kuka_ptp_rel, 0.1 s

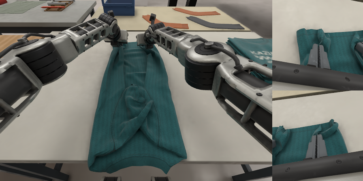R joints 82 -10 -106 8 -84 28 9, 774 -41 825, 78 19 -60, 24 -97 0, 2. L joints 81 2 -78 27 60 -46 23, 758 87 830, 69 -10 -71, -15 -99 0, 3. Torso joints 282. Base. Head 0 48. Camera 118 0 1154, 67 0 -74, 0 -100 0

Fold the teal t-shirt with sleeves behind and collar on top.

R: PTP_REL {A1 0.59, A2 -0.39, A3 -2.67, A4 -0.94, A5 3.03, A6 0.84, A7 0.02}
R: GRIP(0.0)
L: PTP_REL {A1 0.17, A2 0.19, A3 0.00, A4 0.41, A5 -0.01, A6 -0.27, A7 0.18}
L: GRIP(3.0)
SET_torso({t1 -2.8})
